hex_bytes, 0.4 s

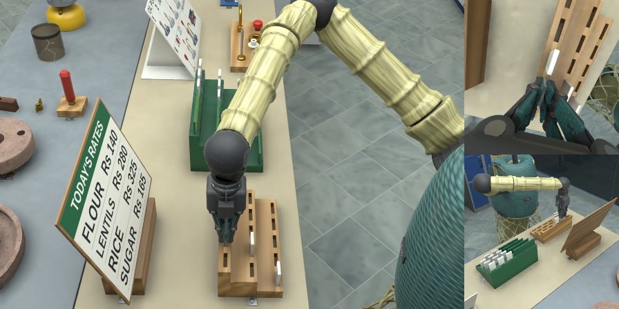R 3 886 704, 1 100 -1, 100 -1 -1, 6. Camera 1027, 1 68 73, 100 -2 0

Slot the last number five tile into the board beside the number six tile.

8047FE6F8800800800FEE
